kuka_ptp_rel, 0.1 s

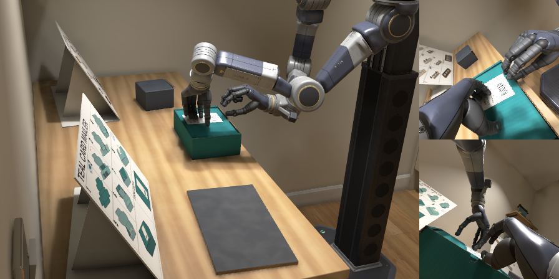R joints -85 -12 25 88 72 66 -69, 451 -26 942, 93 -3 -37, 37 -1 93, 21, tips 15 29 124, 23 65 125, 6 65 125, -10 40 66, -21 39 59. L joints -7 52 -13 53 42 -97 -64, 542 6 929, -8 10 -99, 0 99 10, 62, tips 15 -8 124, 21 -85 125, 4 -86 125, -13 -86 121, -27 -86 110. Torso joints 629. Base. Camera 1012 1387 1544, -30 -85 -43, -95 32 3

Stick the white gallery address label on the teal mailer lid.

R: GRIP(21.3)
L: GRIP(69.1)
